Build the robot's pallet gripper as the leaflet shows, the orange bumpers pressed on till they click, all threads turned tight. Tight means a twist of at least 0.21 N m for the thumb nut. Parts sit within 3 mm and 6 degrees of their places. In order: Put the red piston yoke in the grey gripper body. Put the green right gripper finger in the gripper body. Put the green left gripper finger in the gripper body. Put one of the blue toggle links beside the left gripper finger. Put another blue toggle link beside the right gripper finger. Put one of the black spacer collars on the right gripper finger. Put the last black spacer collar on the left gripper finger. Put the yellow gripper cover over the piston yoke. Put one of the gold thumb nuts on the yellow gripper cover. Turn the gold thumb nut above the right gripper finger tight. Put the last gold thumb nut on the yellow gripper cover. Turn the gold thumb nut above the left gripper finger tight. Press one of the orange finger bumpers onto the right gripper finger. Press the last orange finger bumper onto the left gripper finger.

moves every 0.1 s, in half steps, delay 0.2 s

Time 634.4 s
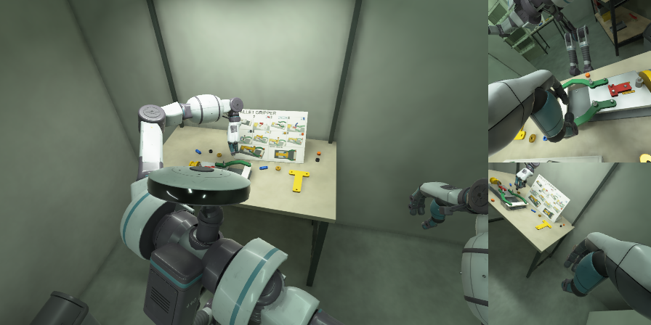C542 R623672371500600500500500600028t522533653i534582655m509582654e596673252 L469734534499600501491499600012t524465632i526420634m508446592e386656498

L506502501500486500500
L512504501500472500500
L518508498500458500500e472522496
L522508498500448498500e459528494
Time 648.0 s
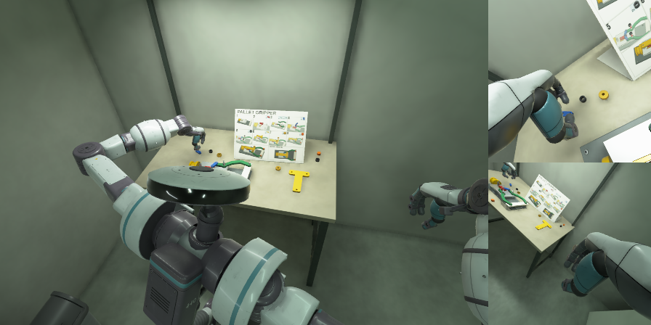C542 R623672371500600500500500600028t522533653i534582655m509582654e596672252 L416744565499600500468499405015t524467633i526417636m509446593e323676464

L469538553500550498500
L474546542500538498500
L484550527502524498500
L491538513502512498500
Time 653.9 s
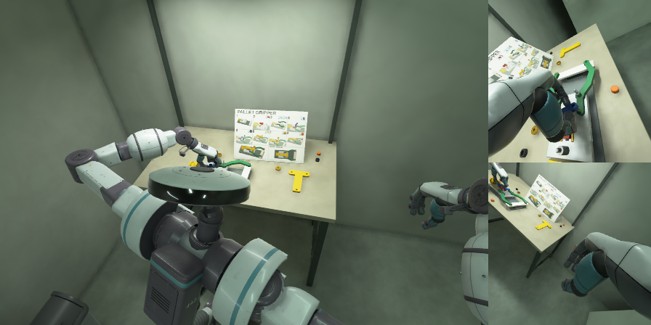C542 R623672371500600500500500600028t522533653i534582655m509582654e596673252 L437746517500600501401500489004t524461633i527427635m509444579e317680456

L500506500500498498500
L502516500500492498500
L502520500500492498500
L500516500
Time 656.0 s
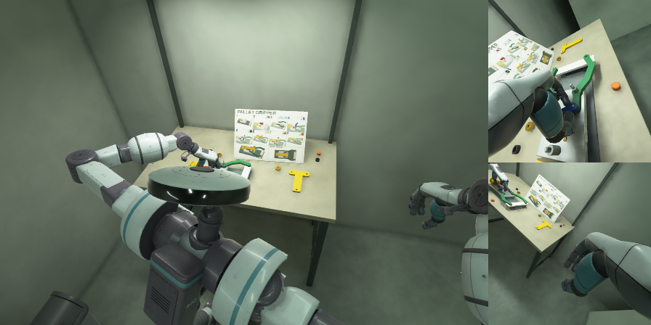C542 R623672371500600500500500600028t522533653i534582655m509582654e596673252 L437753517501600500401502484007t524462633i527425635m509444579e317680456

Li499494500m500501506
Lt500502500m500500507
Lt500499500m500500507
Lm500500507
Lm500501506
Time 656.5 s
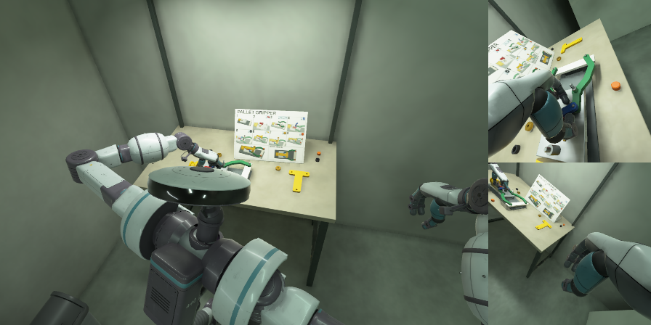C542 R623672371500600500500500600028t522533653i534582655m509582654e596673252 L437754517501600500401502484013t524466633i526419635m509445585e317680456

Lm500501504
Lm500500502
hold
L500496500t500502500i499498500
L500482500t500505500i499495500
L502464502i499495500
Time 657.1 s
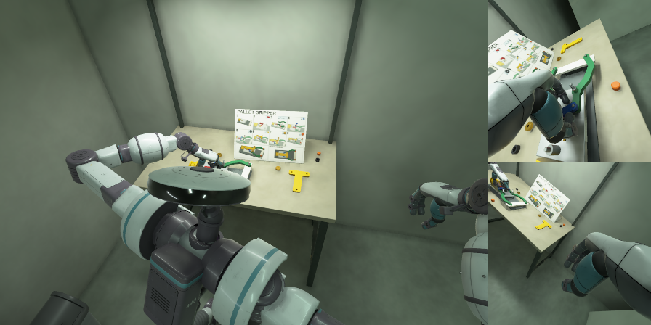C542 R623672371500600500500500600028t522533653i534582655m509582654e596673252 L437754517501600500401502484012t524465633i526419635m509446592e317680456

L519452508
L542448516500498500500
L573456530
L598466540500496500500
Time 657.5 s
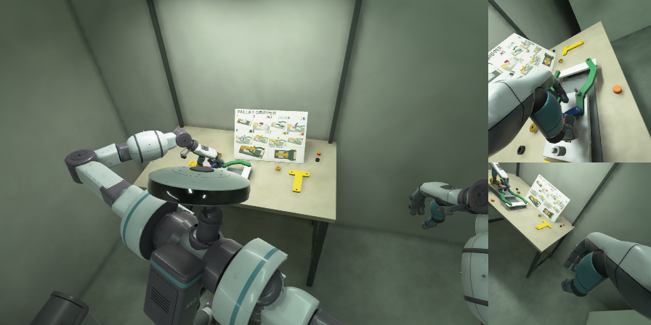C542 R623672371500600500500500600028t522533653i534582655m509582654e596673252 L438748518502600501401502484019t524470633i525414635m509446592e317680457

L616478544500494500500
L622482543502494500500e594468586
L626486539502494500500e602466583
L626488537502494500500e609468577
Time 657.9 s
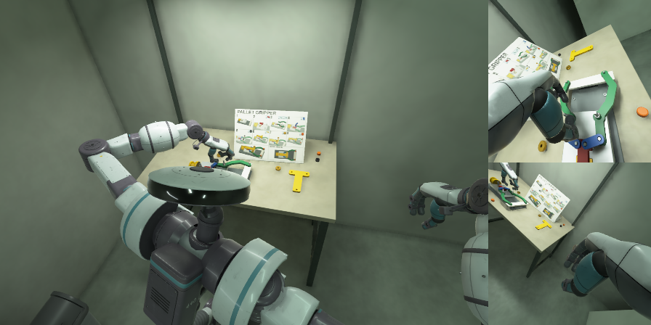C542 R623672371500600500500500600028t522533653i534582655m509582654e596673252 L456740525501600500402501481020t524470633i525414635m509446592e330676471

L627496533500494500500e611476571
L631496531502494500500e612476562
L631502527502494500500e615480556
L630500523502492498500e615482548
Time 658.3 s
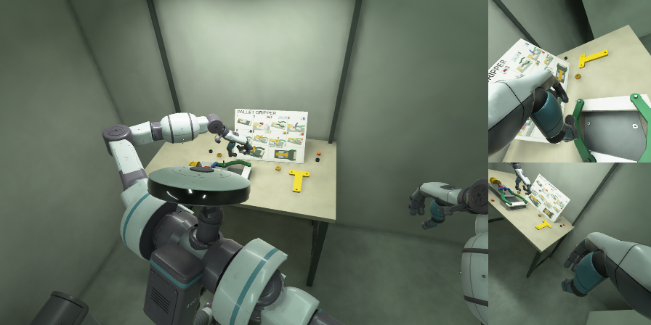C542 R623672371500600500500500600028t522533653i534582655m509582654e596673252 L481738532501600500403501477020t524470633i525414635m509446592e352669486

L630502519502492498500e618484542
L632504514502494500500
L633508510502494500500
L633512506502492500500e625494523
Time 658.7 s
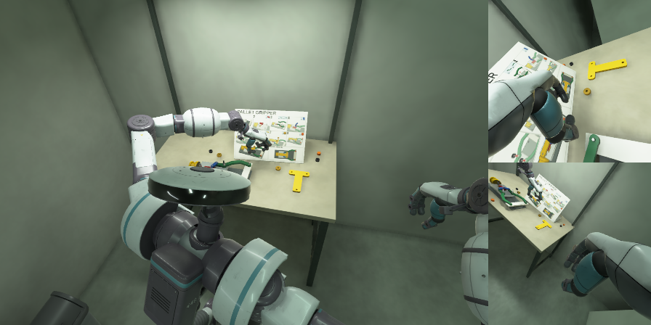C542 R623672371500600500500500600028t522533653i534582655m509582654e596673253 L507738537500600499404500473020t524470633i525414635m509446592e375665497

L633512502504492498500e626496517
L632512498504494498500e629496511
L630516495502494500500e627502503
L630520493502492500500e628508497
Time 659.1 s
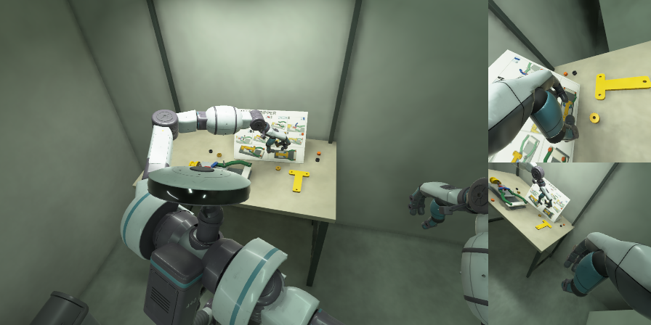C542 R623672371500600500500500600028t522533653i534582655m509582654e596673252 L534740539500600499405500468020t524470633i525414635m509446592e401664502

L632522492502492498500e630514491
L630530495502492498500e629518483
L624536499502494500500
L617538506504494500500
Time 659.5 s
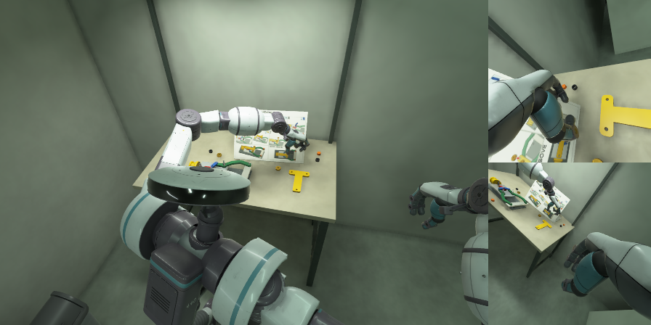C542 R623672371500600500500500600028t522533653i534582655m509582654e596673252 L560743538500600499407499464020t524470633i525414635m509446592e428666502

L600544517
L579542531502496498500
L552538542502496498500
L530532542e556534477
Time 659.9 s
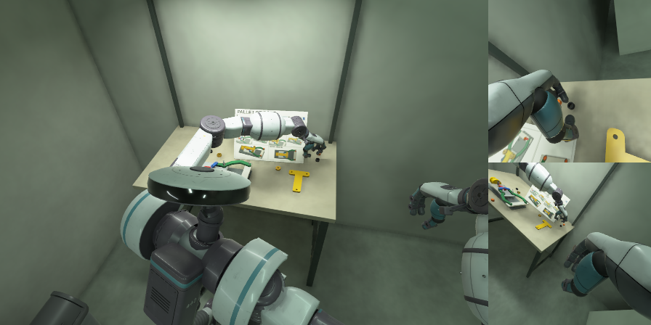C542 R623672371500600500500500600028t522533653i534582655m509582654e596673252 L584751538499600499408499461020t524470633i525414635m509446592e453674496

L511520529
hold
L498500504
hold
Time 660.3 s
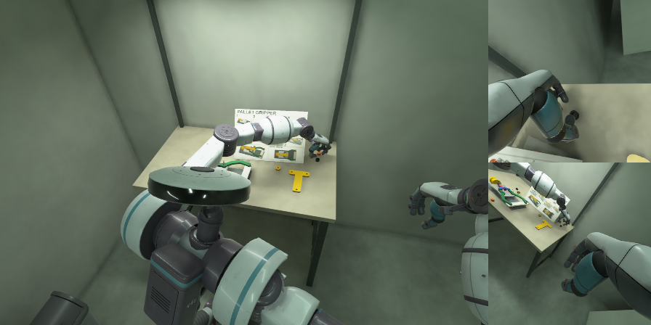C542 R623672371500600500500500600028t522533653i534582655m509582654e596673252 L591757545500600499409499459020t524470633i525414635m509446592e465681491

hold
L498518504
L497532506
L496546504
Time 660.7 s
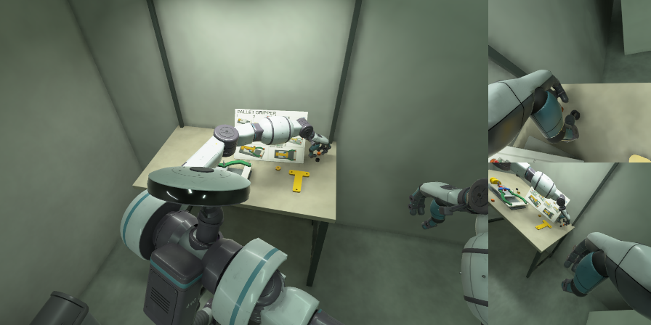C542 R623672371500600500500500600028t522533653i534582655m509582654e596673252 L591757546500600500409500459020t524470633i525414635m509446592e465681491

L498542502
L500534502
L500524500
L500516498
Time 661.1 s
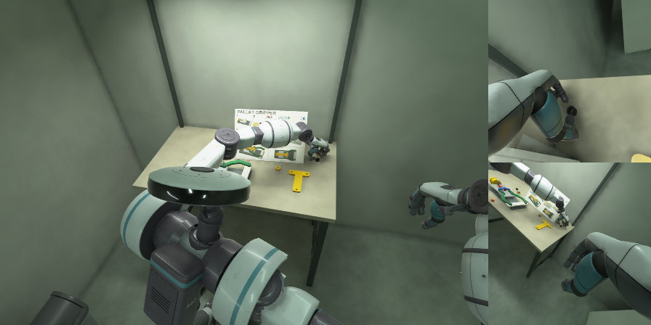C542 R623672371500600500500500600028t522533653i534582655m509582654e596673252 L591764547500600500409500459020t524470633i525414635m509446592e466686490

L500510500
hold
hold
hold
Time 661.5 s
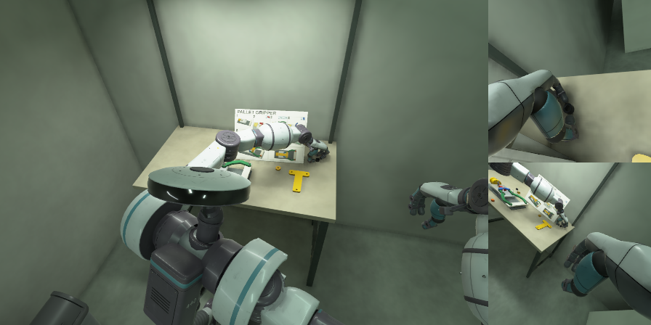C542 R623672371500600500500500600028t522533653i534582655m509582654e596673252 L591767547500600500409500459019t524470633i525414635m509446592e466688490

Lt500497500i500503501
Lt500495500i500504501
hold
Li500504501
Li500504501
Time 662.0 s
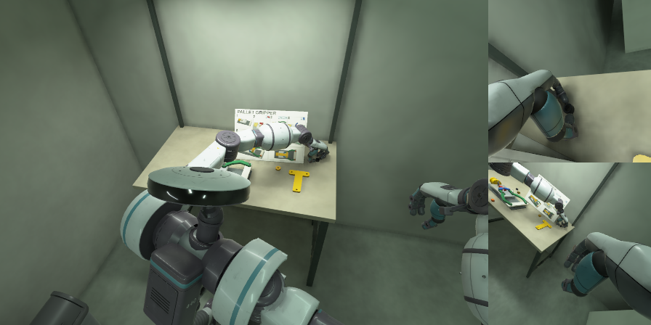C542 R623672371500600500500500600028t522533653i534582655m509582654e596673252 L591767547501600500409501459015t524467633i526417634m509446592e466689490

Lt500499500i500504501
Lt500498500i500504501
Lt500497500i500504501
Lt500501500i500500501
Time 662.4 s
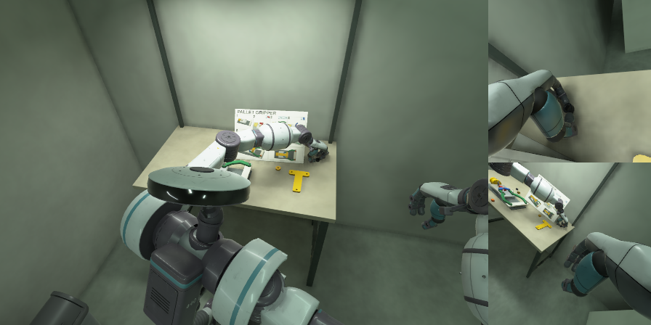C542 R623672371500600500500500600028t522533653i534582655m509582654e596673252 L591767547501600500409501459010t524464633i526422635m509446592e467689490

Lt500499499i500501499m500500499
Lt501496498i501503498m500501496
hold
Lt501495499i501504500m500500496
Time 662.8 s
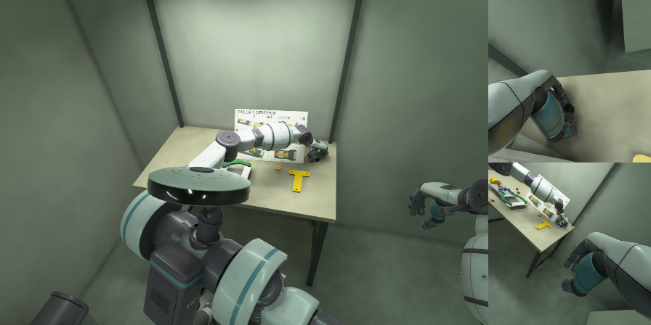C542 R623672371500600500500500600028t522533653i534582655m509582654e596673252 L591768547500600500409501459009t524464633i526423634m509446592e467689490

Li500504500m500500496
Lm500500496
Lt500495499i500505499m500500496
hold
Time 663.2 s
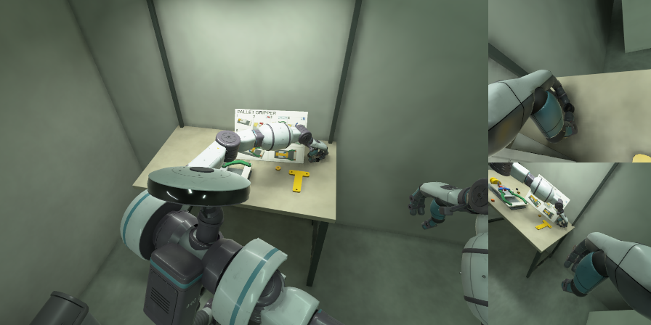C542 R623672371500600500500500600028t522533653i534582655m509582654e596673252 L591768547500600500409500459007t524463633i527424634m509446586e467689490

L500502498m500500496
L500488498
L497470494e493472507
L488462475t501495498m500499498
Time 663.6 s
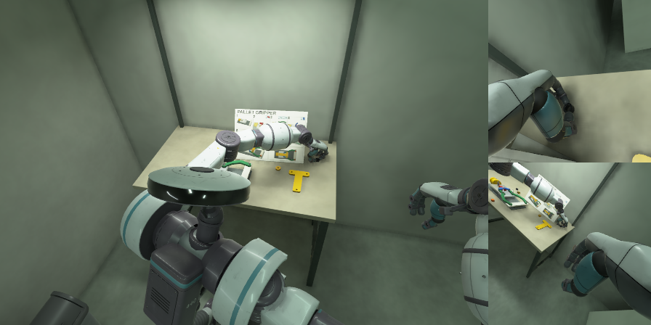C542 R623672371500600500500500600028t522533653i534582655m509582654e596673252 L591767547500600500409500459007t524463633i526424635m509446582e467688490

L470464450
L440474433500496500500
L415470429e395424539
L396470435498494500500e385426534
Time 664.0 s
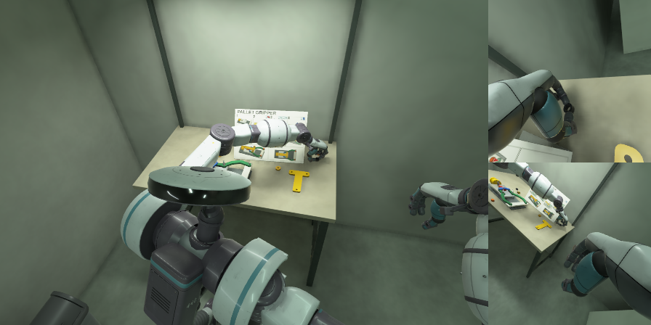C542 R623672371499600500500500600028t522533653i534582655m509582654e596673252 L587761540500600501409500459008t524463633i526424635m509445579e460681493

L384470440496492500500e378434527
L377472451496492502500e377452521
R500500500 L374474457498492502500e373458513
Re500500500 L372474465498492502500e374468507
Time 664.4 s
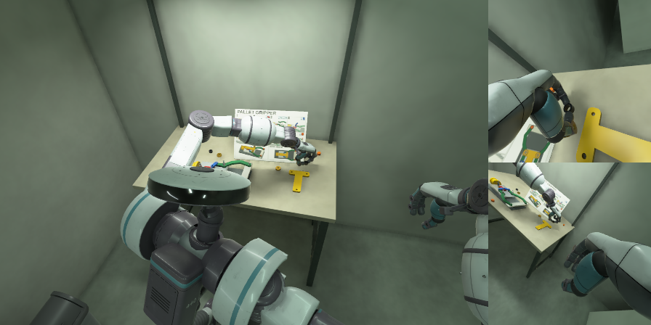C542 R623672371499600500500500600028t522533653i534582655m509582654e596673252 L566755527501600501411502454008t524463633i526424635m509445579e438667500

L371474467496492502500e374476503
L367480472496490502500e371484495
L370472477498490502500e368480488
L368478480498490502500e370488481
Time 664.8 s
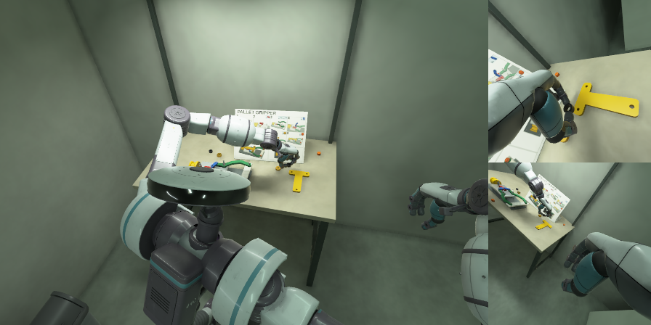C542 R623672371499600500500500600028t522533653i534582655m509582654e596673252 L541750520501600501414501449008t524463633i526424635m509445579e412660502

L368478480498492502500e371500475
L368478484498492502500e369502467
L366480486498490502500e368508459
L366482488498490502500e369512451
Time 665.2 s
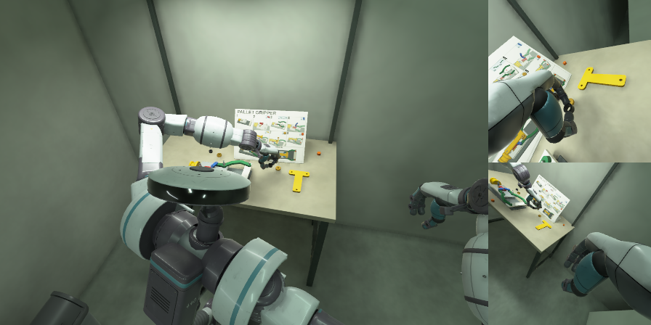C542 R623672371499600500500500600028t522533653i534582655m509582654e596673252 L515745515501600501417502444008t524463633i526424635m509445579e385658499

L367482490498490502500
L365484490498490502500
L365486492498490502500
L367488494498490502500
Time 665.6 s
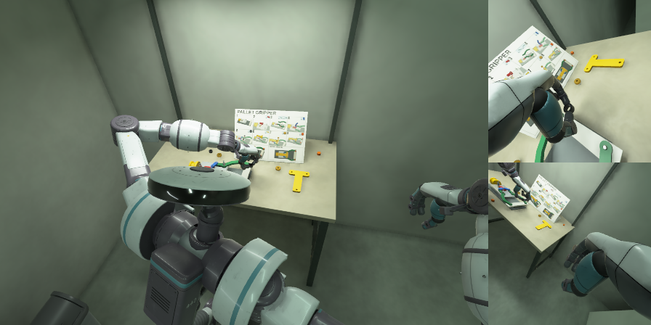C542 R623672371499600500500500600028t522533653i534582655m509582654e596673252 L488742512501600501421502438008t524463633i526424635m509445579e358661489

L371490495500490502500
L383496496500492502500
L401502499498492502500
L424510501
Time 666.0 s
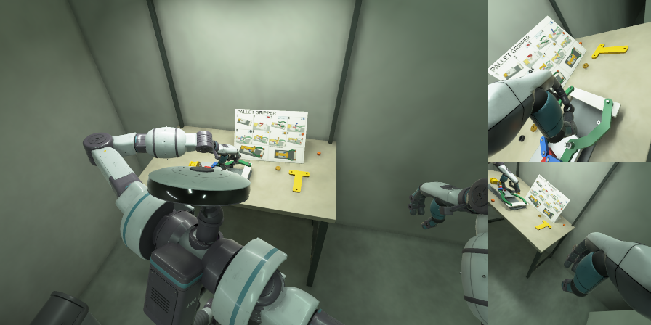C542 R623672371499600500500500600028t522533653i534582655m509582654e596673252 L463739511502600501426502433008t524463633i526424635m509445579e332671472

L444516501498496504500
L470514501
L490506501500498502500
hold
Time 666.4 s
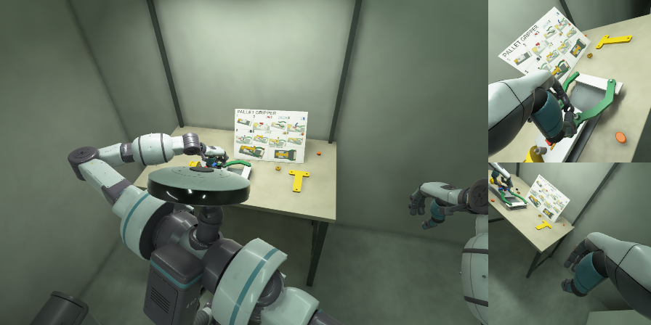C542 R623672371500600500500500600028t522533653i534582655m509582654e596673252 L448741510501600500428501431008t524463633i526424635m509445579e319679459

hold
hold
L500510502500500498500
L500518502502500496500
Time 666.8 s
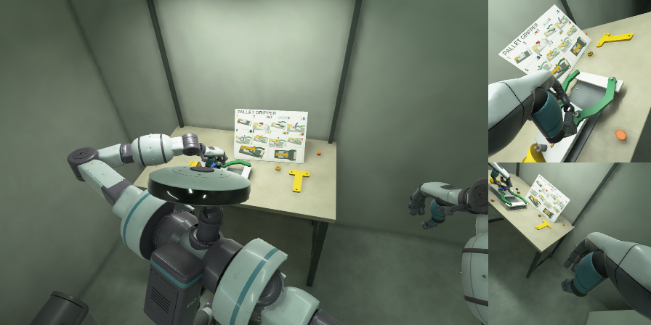C542 R623672371500600500500500600028t522533653i534582655m509582654e596673252 L448742510500600501428500430008t524463633i526424635m509445579e319679458

L498520502
L498512500
L500510500
L500510500
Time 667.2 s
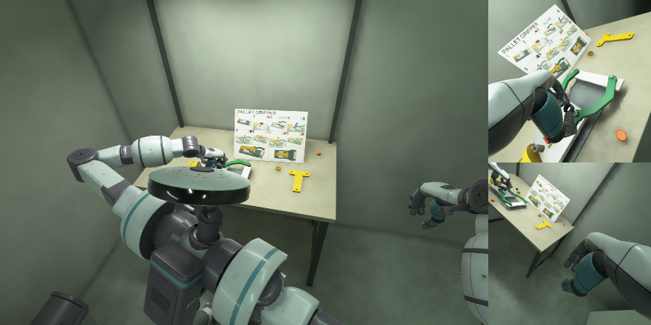C542 R623672371500600500500500600028t522533653i534582655m509582654e596673252 L448745511502600501428502430008t524463633i526424635m509445579e318680458

L500514500
L500516500
L500518500
L500520500
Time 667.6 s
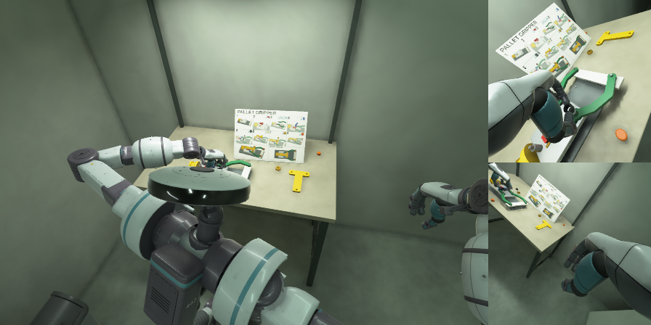C542 R623672371500600500500500600028t522533653i534582655m509582654e596673252 L448747511502600501428502430008t524463633i526424635m509445579e318680458

L500520500
L500518500
L500518500
L500518500
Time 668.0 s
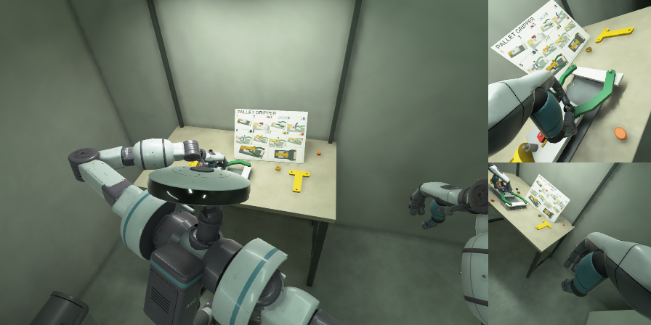C542 R623672371500600500500500600028t522533653i534582655m509582654e596673252 L448751511502600501429502430008t524463633i526424635m509445579e319680458

L500512500
hold
hold
Lt501497499i500504498m500499500
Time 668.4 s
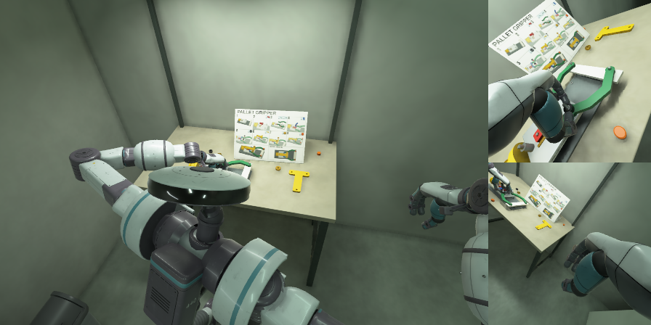C542 R623672371500600500500500600028t522533653i534582655m509582654e596673252 L448754511502600501428502430008t524463633i526424635m509445579e319680459

Lt500499500i500501500m500499500
Lt500501500i500499500m500501500
Lm500501500
Lt500501500i500499500
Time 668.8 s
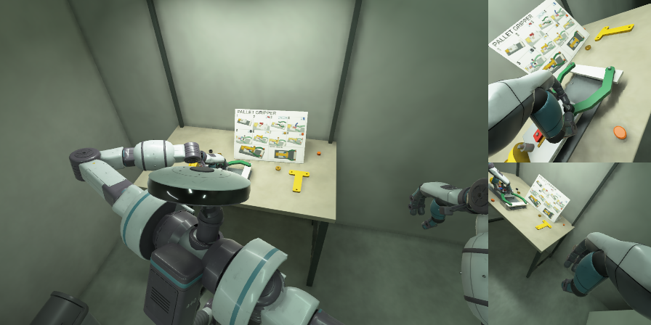C542 R623672371500600500500500600028t522533653i534582655m509582654e596673252 L448754511502600501428502430009t524463633i526424635m509444579e319680459

Li500499500
Lt500503500i500497500
Lt500506501i499493500m500500504
Lt500504500i499495500m500500507
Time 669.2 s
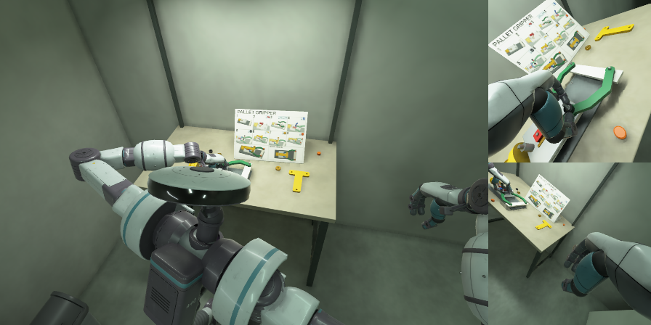C542 R623672371500600500500500600028t522533653i534582655m509582654e596673252 L448754511502600501428502430011t524465633i526422635m509445579e319680459

Lt500501500m500500507
Lm500500508
Lm500500507
hold
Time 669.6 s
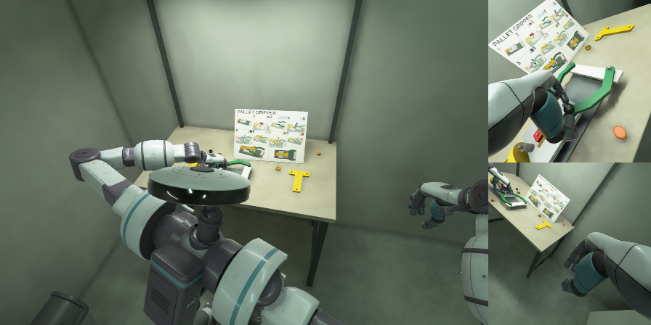C542 R623672371500600500500500600028t522533653i534582655m509582654e596673252 L448754511502600501428502430017t524469633i525416635m509446586e319680459

hold
L500482500t501502500i500497500m500500501
L498462502
L494442519i500498500
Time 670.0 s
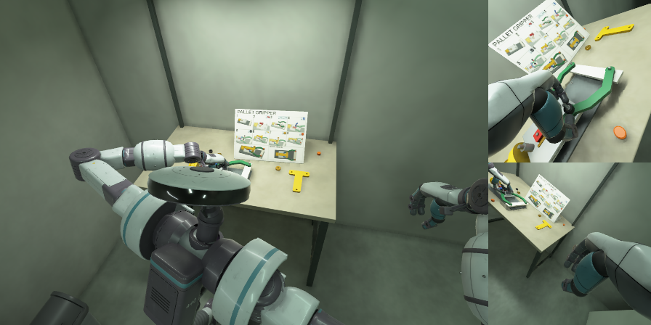C542 R623672371500600500500500600028t522533653i534582655m509582654e596673252 L448753511502600501428502430017t524468633i525416635m509446592e319680459

L488440541500498500500
L479454576500494500500
L469474605498492502500
L463494624498490502500
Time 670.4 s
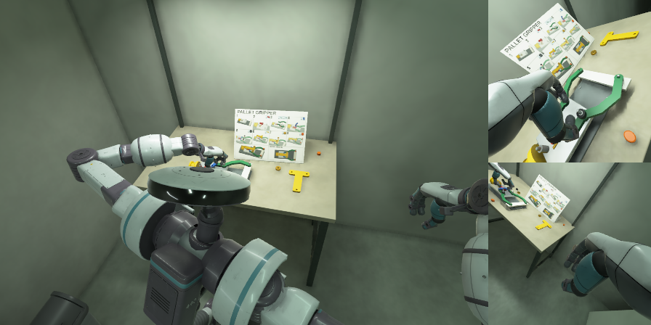C542 R623672370500600500500500600028t522533653i534582655m509582654e596673252 L446743516502600501429503430020t524470633i525414635m509446593e318680458

L461506630500490502500
L461518630500490502500
L461524630500490502500e531484535
L463532626502490502500e536482539
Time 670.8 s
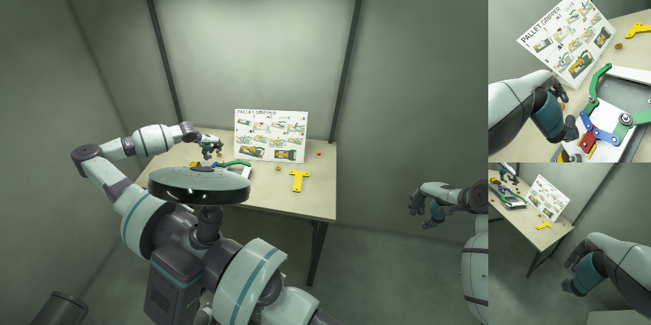C542 R623672371500600500500500600028t522533653i534582655m509582654e596673252 L439742540501600500434501425020t524470633i525413635m509446593e322678462

Re498498498 L462540620502490502500e540482539
L465544605502492502500e538486539
L472542589502492500500
L480542564
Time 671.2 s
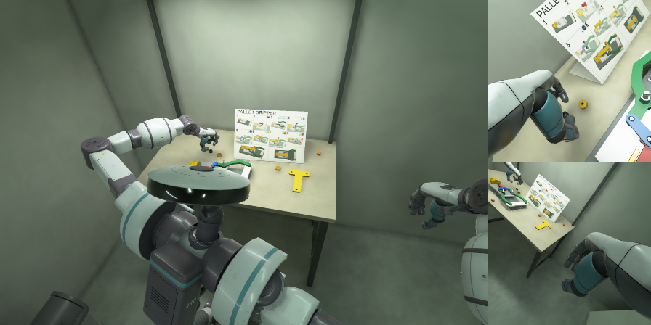C542 R623672371500600500500500600028t522533653i534582655m509582654e596672252 L431748565500600499439499421020t524470633i525413635m509446593e329674470

L488540541502496502500
L494528521
hold
hold
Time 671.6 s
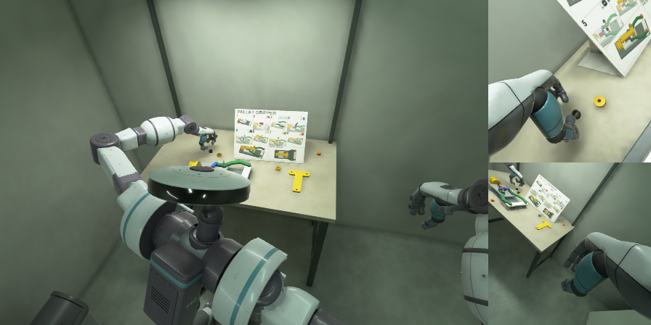C542 R623672371500600500500500600028t522533653i534582655m509582654e596673252 L427756577500600499442499419020t524470633i525413635m509446593e336673476

hold
L498516498
L500532496
L500544496
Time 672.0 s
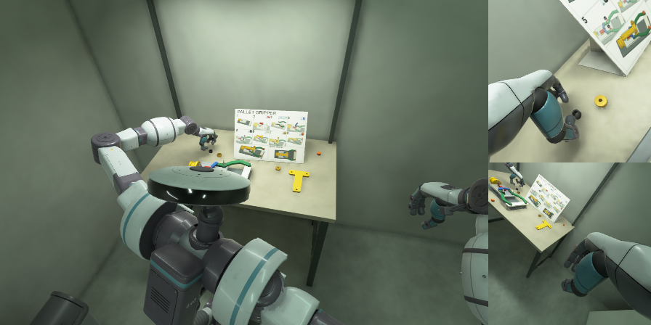C542 R623672371500600500500500600028t522533653i534582655m509582654e596673252 L427757577500600500442500419020t524470633i525413635m509446593e337673476

L500540500
L498534500
L500524500
L502516500
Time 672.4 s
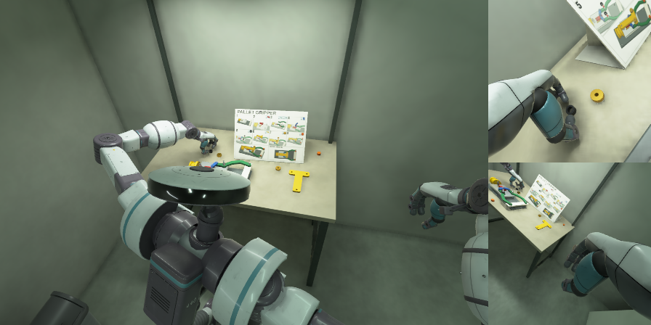C542 R623672371500600500500500600028t522533653i534582655m509582654e596673252 L427765577500600500442500419020t524470633i525413635m509446593e338675477

L500510500
L500504500
hold
hold
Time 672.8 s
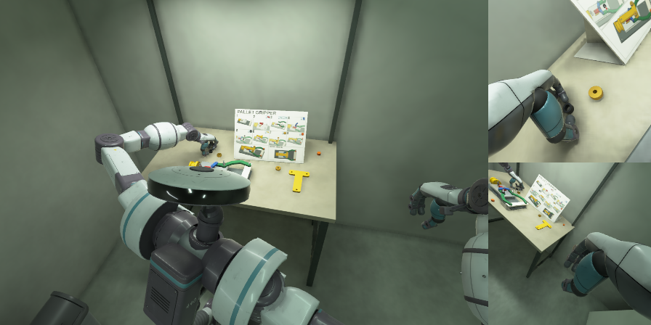C542 R623672371500600500500500600028t522533653i534582655m509582654e596673252 L427767577500600500442500419020t524470633i525414635m509446593e338676478

Lt500496500i500503500
Lt499495500i500505500
hold
Lt500497500i501504501
Li500504501
Li500504501
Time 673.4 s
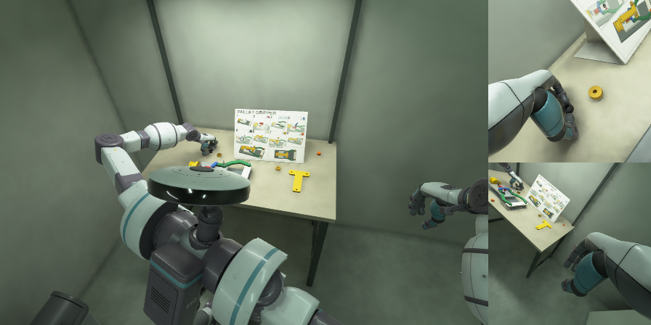C542 R623672371500600500500500600028t522533653i534582655m509582654e596673252 L427767577500600500442500419014t524466633i526418635m509446593e338676478

Lt500498500i500505500
Lt500497500i501505500
Lt500500499i500501499
Lt500498498i500502499m500500498
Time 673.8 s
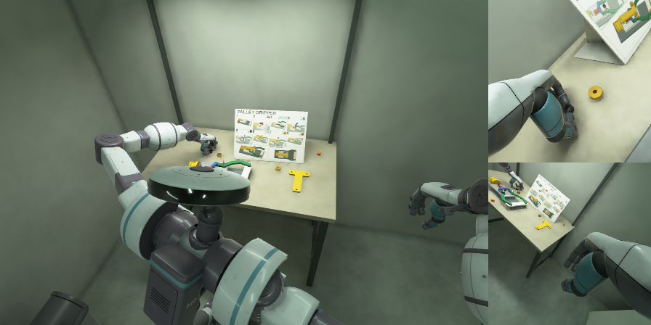C542 R623672371500600500500500600028t522533653i534582655m509582654e596673252 L427767577500600500442500419010t524464634i526422635m509446593e338676478

Lt501496498i501503498m500501496
hold
Lt501495499i501505499m500500496
Lm500500496
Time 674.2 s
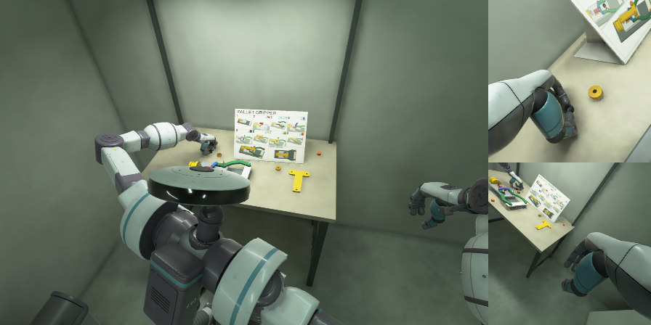C542 R623672371500600500500500600028t522533653i534582655m509582654e596673252 L427768577500600500442500419008t524463633i527423634m509446590e338676478

Lm500500496
Lt500494498i500505498m500500496
Lm500500496
L500500500
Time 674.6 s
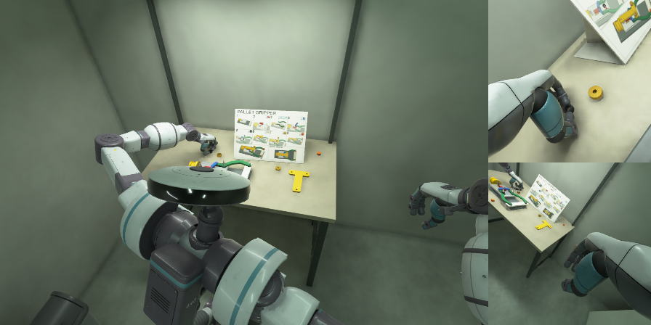C542 R623672371500600500500500600028t522533653i534582655m509582654e596673252 L427767577500600500442500419007t525463633i527424635m509446585e338676478

L500484500m500500497e498488500
L502464498
L511444483500502500500m500499498
L519440464500504500500
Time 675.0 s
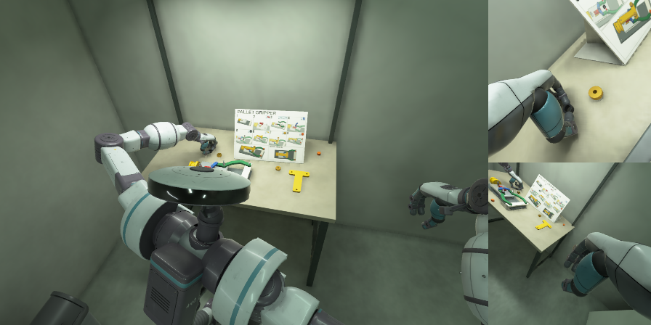C542 R623672371500600500500500600028t522533653i534582655m509582654e596673252 L427766577500600500442500419007t524463633i526424635m509446581e338675478

L533436439500508500500m500498499
L545438418500508500500
L556440405500510500500
L559446396498512500500
